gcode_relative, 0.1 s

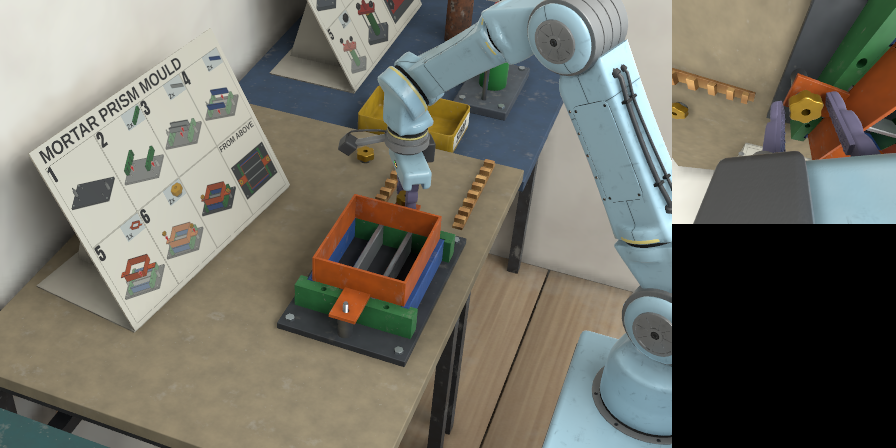R 508 -168 879, 0 0 -100, -55 83 0, 42. Camera 102 1130 1893, 29 -72 -63, -92 -39 2

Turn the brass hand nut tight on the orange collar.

G91 G1 X2.4 Y3.2 Z0.1 A0.1 B0.2 C11.7 S42.1
